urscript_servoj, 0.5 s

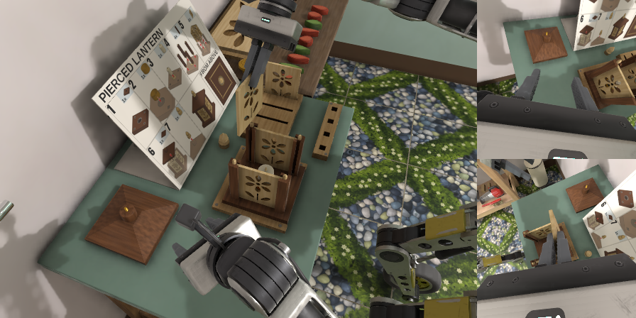R joints 93 21 -69 57 -72 77 -41, 600 -37 299, 15 65 -74, 97 -22 0, 5. L joints 48 38 -19 91 -121 81 -9, 602 258 209, 62 -37 -70, -51 -86 0, 58. Torso joints 367. Base. Camera 451 463 746, 20 -56 -80, -95 -31 -2
servoj([1.6178, 0.3671, -1.2100, 0.9933, -1.2624, 1.3511, -0.7104]) # right
rq_move(243) # right
servoj([0.8454, 0.6602, -0.3310, 1.5907, -2.1128, 1.4096, -0.1614]) # left
rq_move(121) # left
set_torso([0.367])
set_base([0.000, 0.000, 0.0000])

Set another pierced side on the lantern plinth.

servoj([1.6177, 0.1914, -1.1988, 0.7510, -1.2266, 1.4253, -0.9402]) # right
rq_move(254) # right
set_base([0.000, 0.000, -0.0003])
